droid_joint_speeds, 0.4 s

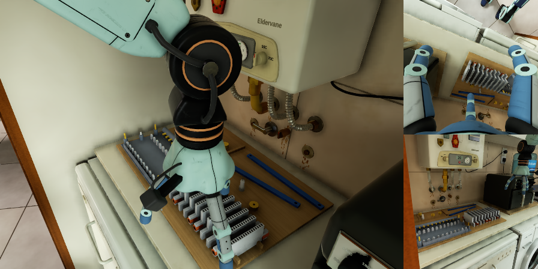R joints 13 6 114 2 54 -104, 392 -92 248, 0 0 -100, 0 100 0, 142, tips 0 -82 147, 71 41 147, -71 41 147. Torso joints 304. Base. Camera 263 -351 580, 39 76 -53, 89 -45 1

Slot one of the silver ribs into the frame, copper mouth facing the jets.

[0.01, 0.00, 0.00, 0.01, 0.00, -0.01, 0.00, 0.000, 0.000, 0.000, 0.000, 0.000, 0.000, 0.000, 0.000, 0.000, 0.000, 0.083, 0.163, 0.164]
